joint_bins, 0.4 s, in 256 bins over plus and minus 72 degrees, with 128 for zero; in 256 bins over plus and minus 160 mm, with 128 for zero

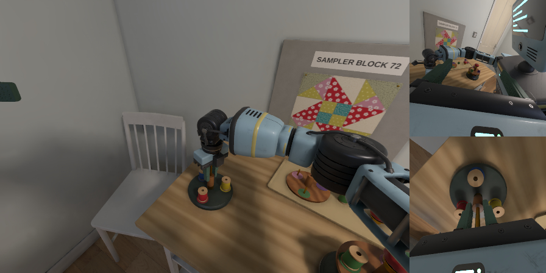R joints 110 19 -90 65 -94 85 20, 623 -134 880, 0 1 -100, 43 -90 -1, 24. L joints 80 45 -7 119 -49 70 -12, 375 164 1277, -5 -100 -7, -99 4 13, 110. Torso joints 412. Base. Camera 199 -19 1337, 81 -18 -55, -22 -98 0

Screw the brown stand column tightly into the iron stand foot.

129 128 127 129 128 127 218 29 128 128 128 128 128 128 128 255 128 128 128 128
